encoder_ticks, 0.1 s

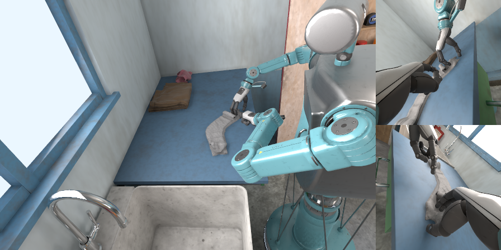R joints 8 72 -21 104 98 -45 -48, 412 -354 867, 5 6 -100, 61 79 7, 48, tips 15 15 124, 21 78 125, 4 78 125. L joints 61 -2 -99 103 -1 -73 77, 356 -188 890, 27 -21 -94, -73 60 -34, 0, tips 33 -78 95, 29 -110 121, 5 -40 64. Torso joints 327. Base. Camera 248 707 1634, 34 -72 -61, -94 -30 -17
2140,2872,1814,3234,3160,1540,1507,48,15,15,124,21,78,125,4,78,125,2740,2021,917,3219,2038,1218,2919,0,33,-78,95,29,-110,121,5,-40,64,327,0,0,2048

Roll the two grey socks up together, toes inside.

2146,2866,1810,3231,3154,1538,1509,42,15,19,124,21,74,125,4,75,125,2741,2022,917,3220,2038,1219,2919,0,33,-79,95,29,-110,121,5,-39,65,327,0,0,2048
